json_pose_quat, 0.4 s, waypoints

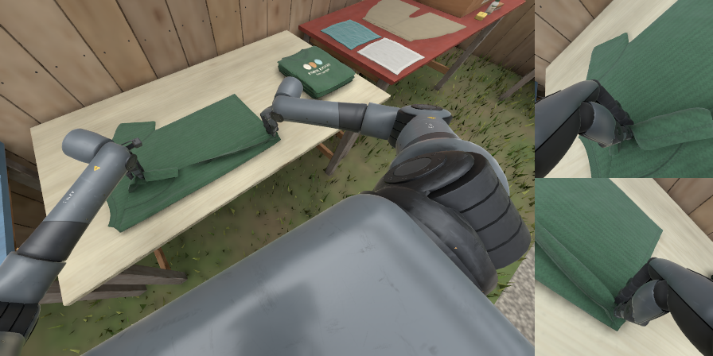R 583 -324 846, -22 -3 -97, 96 15 -22, 0, tips 16 36 124, 24 53 126, 6 53 126, -13 47 121. L 622 182 877, -23 -2 -97, -97 -11 23, 0, tips 15 -37 124, 24 -50 125, 6 -51 125, -13 -47 121. Base. Camera 107 -33 1450, 42 -24 -87, -50 -87 0
{"right": {"position": [0.583, -0.324, 0.846], "rotation": [0.073, -0.646, -0.755, 0.085], "gripper": 0.000, "thumb": [0.016, 0.036, 0.124], "index": [0.024, 0.053, 0.126], "middle": [0.006, 0.053, 0.126], "ring": [-0.013, 0.047, 0.121]}, "left": {"position": [0.622, 0.182, 0.877], "rotation": [0.084, 0.742, -0.660, -0.078], "gripper": 0.000, "thumb": [0.015, -0.037, 0.124], "index": [0.024, -0.050, 0.125], "middle": [0.006, -0.051, 0.125], "ring": [-0.013, -0.047, 0.121]}, "base": [0.000, 0.000, 0.000]}

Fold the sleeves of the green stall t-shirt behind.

{"right": {"position": [0.586, -0.323, 0.840], "rotation": [0.079, -0.645, -0.754, 0.094], "thumb": [0.021, 0.074, 0.107], "index": [0.022, 0.029, 0.114], "middle": [0.006, 0.041, 0.119], "ring": [-0.012, 0.047, 0.120]}, "left": {"position": [0.637, 0.185, 0.851], "rotation": [0.091, 0.743, -0.658, -0.083], "thumb": [0.021, -0.074, 0.106], "index": [0.022, -0.028, 0.114], "middle": [0.006, -0.040, 0.119], "ring": [-0.012, -0.048, 0.121]}, "base": [0.000, 0.000, -0.001]}
